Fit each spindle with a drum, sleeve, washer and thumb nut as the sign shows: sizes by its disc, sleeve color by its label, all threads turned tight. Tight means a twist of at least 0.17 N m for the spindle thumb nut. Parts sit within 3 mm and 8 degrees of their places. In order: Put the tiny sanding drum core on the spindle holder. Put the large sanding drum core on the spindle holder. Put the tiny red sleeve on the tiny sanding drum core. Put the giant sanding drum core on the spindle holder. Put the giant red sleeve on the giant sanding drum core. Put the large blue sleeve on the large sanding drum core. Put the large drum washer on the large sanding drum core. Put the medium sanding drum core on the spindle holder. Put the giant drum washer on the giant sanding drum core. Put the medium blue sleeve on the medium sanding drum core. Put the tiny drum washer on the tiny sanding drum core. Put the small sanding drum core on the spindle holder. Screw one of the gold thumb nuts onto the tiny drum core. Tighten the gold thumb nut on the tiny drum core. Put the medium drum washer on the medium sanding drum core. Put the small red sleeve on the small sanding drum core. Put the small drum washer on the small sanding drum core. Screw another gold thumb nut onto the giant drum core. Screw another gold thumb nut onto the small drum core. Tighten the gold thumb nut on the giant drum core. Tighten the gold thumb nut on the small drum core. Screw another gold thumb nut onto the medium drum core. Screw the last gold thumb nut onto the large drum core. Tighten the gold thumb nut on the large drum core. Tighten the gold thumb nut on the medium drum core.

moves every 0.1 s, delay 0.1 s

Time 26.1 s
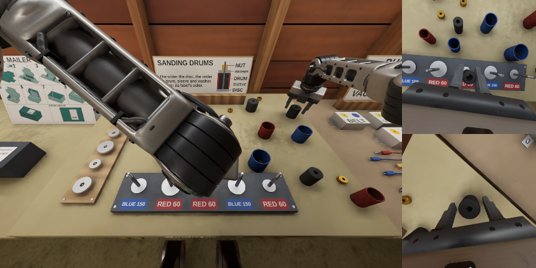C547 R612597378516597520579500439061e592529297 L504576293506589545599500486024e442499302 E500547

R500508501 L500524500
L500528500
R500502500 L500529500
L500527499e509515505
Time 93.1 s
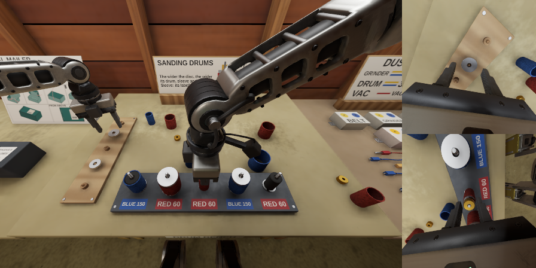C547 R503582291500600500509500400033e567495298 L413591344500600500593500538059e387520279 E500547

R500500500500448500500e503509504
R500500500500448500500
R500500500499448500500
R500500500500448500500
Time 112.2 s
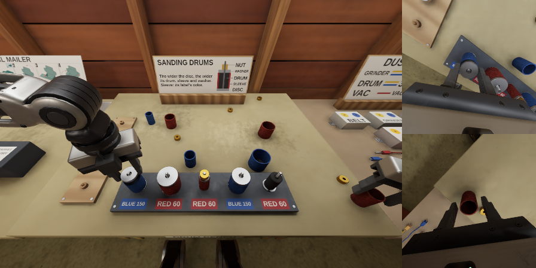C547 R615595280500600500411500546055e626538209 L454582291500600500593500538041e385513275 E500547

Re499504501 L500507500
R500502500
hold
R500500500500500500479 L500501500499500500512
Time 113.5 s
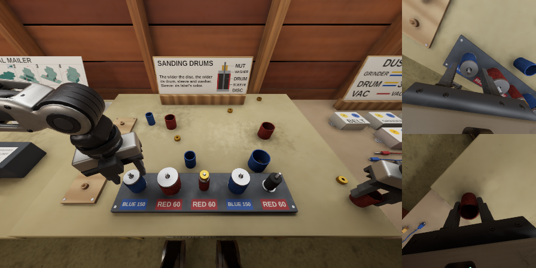C547 R615599281500600500411500546037e626539209 L454583291501600499593500538053e385515275 E500547

R491486501 L477478509493500497500
R479481503 L465491514493500497500
R467479505 L458507517493500498500
R459477506 L455516518493500498500
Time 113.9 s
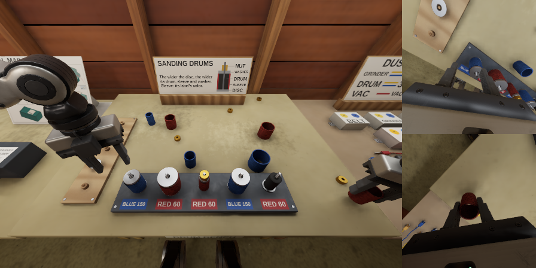C547 R609593281500600501411500546037e626539211 L443577296505599490593500538053e379516266 E500547

R457475507 L455516519494500498500
R456474507 L456516518495500498500
R456475506 L458516517495500498500e497503492
R455475506 L464515515495500498500e499502498
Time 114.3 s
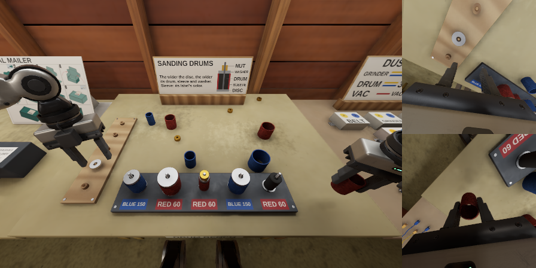C547 R588580285500600501411500546037e630532227 L421585304509597479592500538053e375522258 E500547

R455475506 L473512512497500499500e500504501
R455475507 L484512507498500500500e501502503
R456475507 L493510503
R457476506e485468548 L498506501
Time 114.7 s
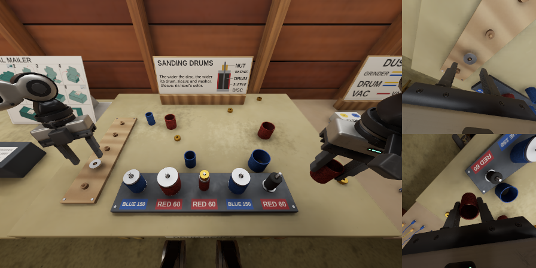C547 R571571287501600501411500546037e630525243 L413589308510597476592500538053e375523258 E500547

R459479506
R465491505 L500501500
R473504504
R485511503
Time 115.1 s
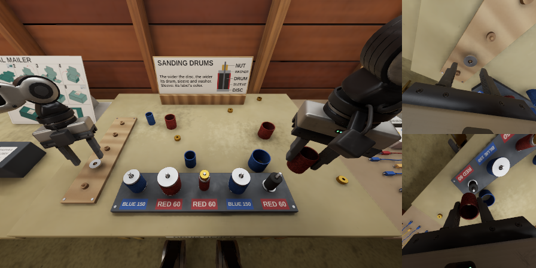C547 R555564290501600500411500546037e622512262 L413591308510597476592500538053e375523259 E500547

R494511501
R499508500
R500504500
R501502500
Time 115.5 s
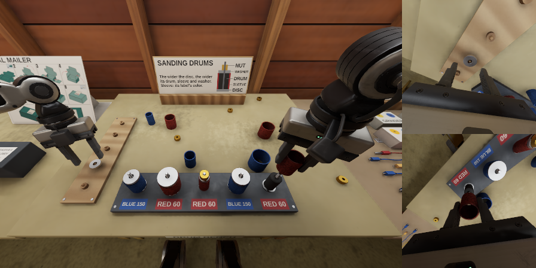C547 R552568290500600500411500546037e620512267 L413591308510597476592500538053e375523259 E500547

hold
hold
R500500500
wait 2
R500508500 L500508500
R500516500 L500516500
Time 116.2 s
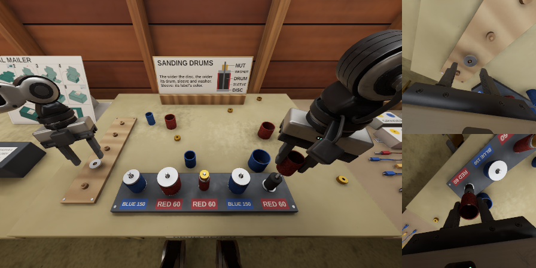C547 R552569290500600501411500546037e620513266 L413591308510597476592500538053e375523259 E500547

R499521500 L500517501
R499523500 L499513501
R500520500e499505503 L500508500
R500517500e498503503 L500503499500501500478
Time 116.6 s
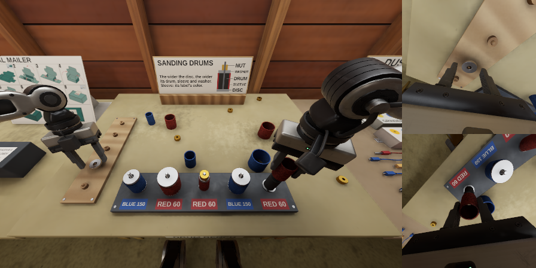C547 R552577290500600500411500546037e620516268 L413597308510597476592500538053e375524260 E500547

R500517500500500500500 L500500500
R500520499 L500500501500500500500
R500523500
R500524500
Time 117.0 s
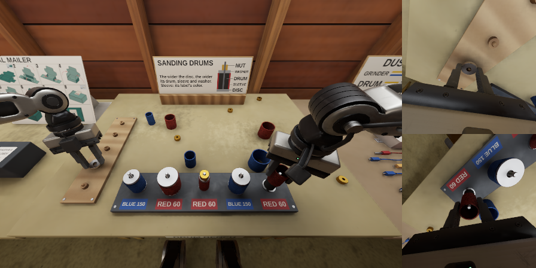C547 R552586290500600500411500546037e620519270 L413598308510597476593500538034e375524260 E500547

R500520500
R500513500500500500512 L500498500
R500506500 L500490499
L500479499500499500500
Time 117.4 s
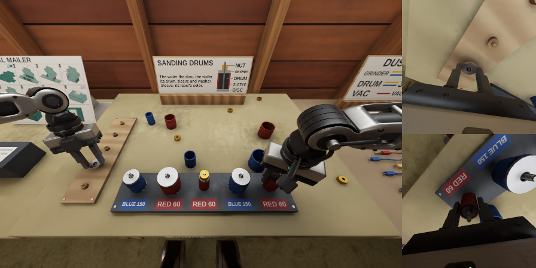C547 R552593290500600500411500546049e619522271 L413597308510597476593500538034e375524260 E500547

L501465500500497500500
R500499500 L503455500500497500500
R500492500 L516455498500496500500
R501483501500499500500 L531462496499496500500e505485509
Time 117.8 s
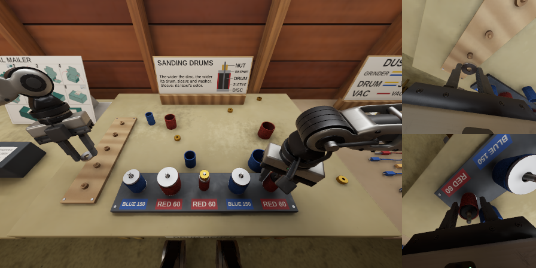C547 R552594290500600500411500546049e619522271 L414584308510597477591500540034e375522258 E500547

R503472503500497500500 L545478495499496500500
R506464506500496500500 L552492493500496500500
R514464515500496500500 L556500492500496499500
R523469524500496500497e507492483 L557501493500496499500
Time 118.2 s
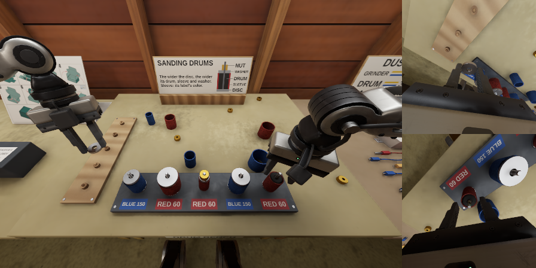C547 R553583291500600500410500543049e620518268 L431573306511597477589501546034e378517264 E500547

R530477531500496500500 L557501493500496499500e523485532
R533483533500495500500 L557501493500496499500
R533486534500495500500 L557500493500495499500
R533487535500496500497 L557501494500495499500
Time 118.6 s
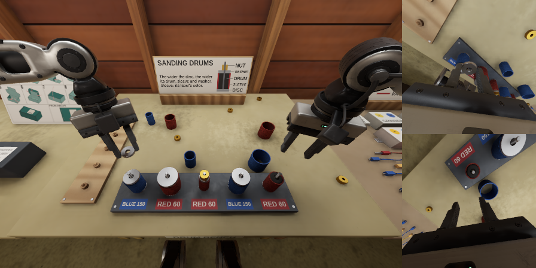C547 R565572303500600500407500537046e623517261 L455573302513597478586500551034e387511277 E500547

R532487534500496500500 L557501494500496500500
R531488531500496499500 L557501494500496499500e543489531
R526489526500496499500 L557500493500496499500
R521491521 L557500493501496499500
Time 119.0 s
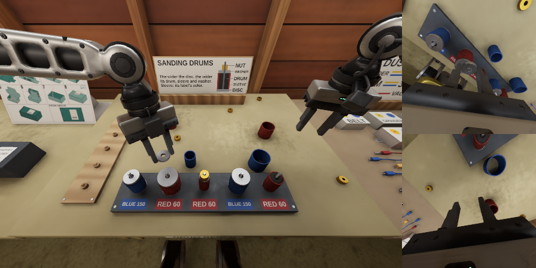C547 R580566319500600499405500531043e623516262 L482573299514597478582501557034e409506294 E500547

R514494516501498500500 L557501493500496499500
R509496510 L557501494500496499500
R504498505 L557500494500496499500e553495513
L557500493501496499500
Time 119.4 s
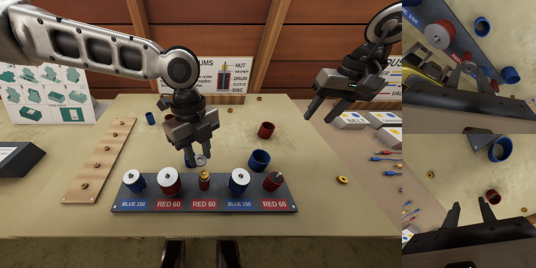C547 R586563325500600500404500528043e622516263 L507574295516597479579501562034e431504302 E500547

L557500493501496500500
L557500494500496500500
L556500494500496499500
L553501494500496499500e549503494
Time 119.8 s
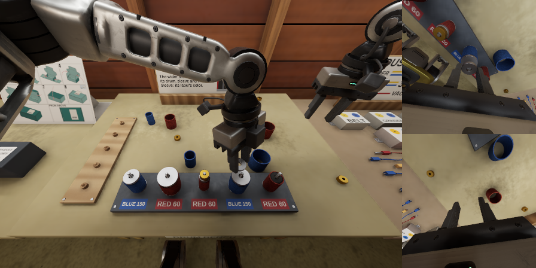C547 R586563325500600500404500528043e622516263 L531573292516597480575501566034e454505303 E500547

L547500495501496499500
L539500496501497499500
L526502498
R500500500 L515505499500499500500
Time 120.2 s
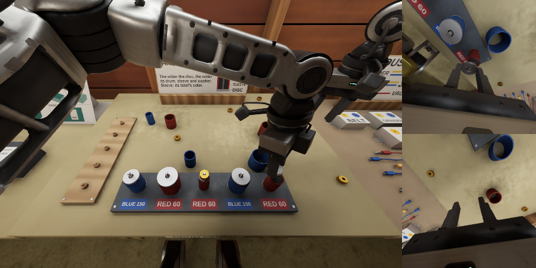C547 R586563325500600500404500528043e622516263 L550574290518597481572500570034e470507300 E500547

L507504500
L502503500
hold
hold
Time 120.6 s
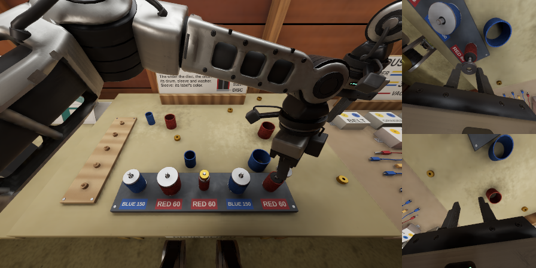C547 R586563325500600500404500528043e622516263 L553575289518597481571500570034e472508299 E500547

L500501500
hold
hold
hold
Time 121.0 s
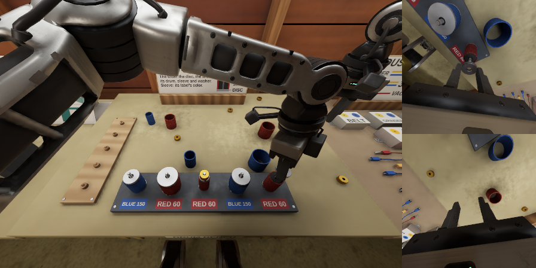C547 R586563325500600500404500528043e622516263 L553576289518597481571500570034e472508299 E500547

L500505500
R500500501 L500511500
R500503509503499499500 L500515500
R500506518506499498500e496497507 L500515500
R499511531510498497500e494497511 L500514500
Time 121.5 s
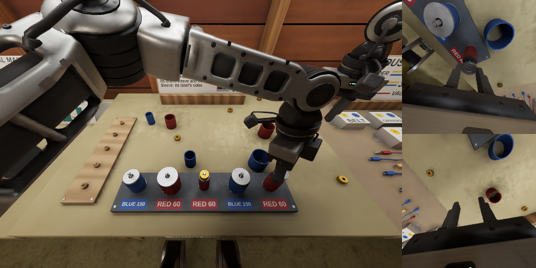C547 R586563326500600502404500528043e622516264 L553580289518597481571500570034e472510300 E500547

R499514542513497497500e492499515 L500511500500500500512
R498516549515497496500 L500507500
R498517552517497496500
R498517553518497496500
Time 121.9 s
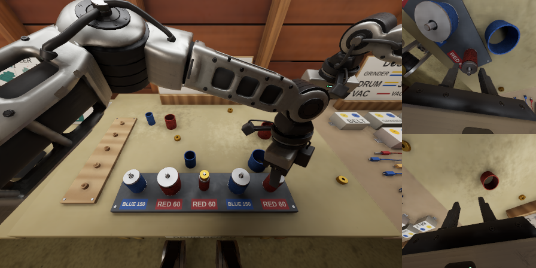C547 R586569343505598519403500524043e619516270 L553585289518597481571500570046e473513300 E500547

R498516554518496496500 L500498501500499499500
R498516554518496497500 L500491501499496498500
R498516554518497497500e485509520 L500482503497492497500
R498516553518497497500e483510521 L500476512495486495500
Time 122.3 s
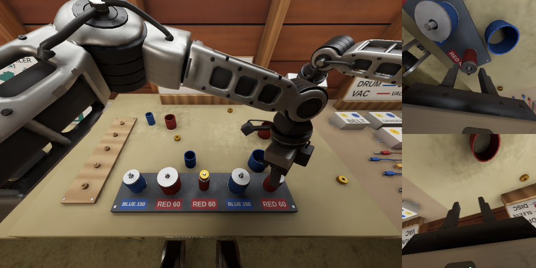C547 R585576365509590543402500519043e614519278 L553583290520596481570500572046e472512300 E500547

R497515553518496497500e481513522 L498476524494480492500
R497515553518496498500 L496488537494477490500
R497515553518497498500 L494501548495477490500e472509509
R498515551518497498500 L494509554496477490500e475513508
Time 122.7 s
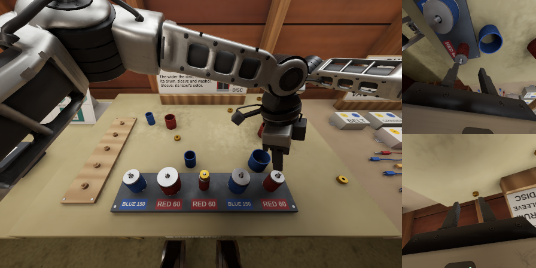C547 R584583391509574567401500514043e603527290 L552575302537591482544500590046e460511304 E500547

R497514549517497498500 L493510554497478489500e477515507
R498513541514497499500 L493511554498478489500e480518506
R498512531511498499500 L493510555498478489497e483516504
R500511519507499499500 L492510555499478489500
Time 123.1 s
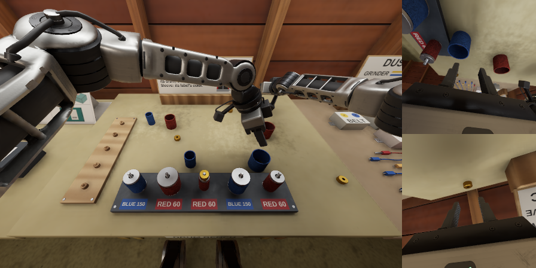C547 R583589408508559580400500510043e593535297 L549578322554584491517500599046e453516306 E500547

R500510509504500500500 L492510555501478489500
R500506503 L492510556502478489500
R500503501 L491510557502478489500
L491510557503478490500
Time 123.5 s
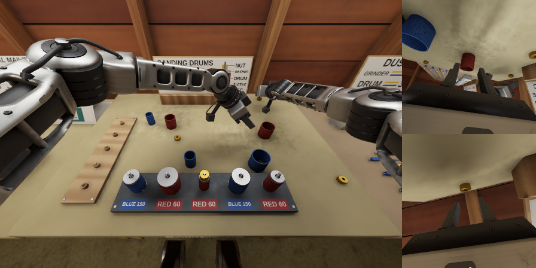C547 R583593413508553584400500509043e587540299 L546584349567573514480500598043e447526308 E500547

L491510556504478490500
L491509555505478490500e512512499
L490509553506479491500
L492508546506482493500
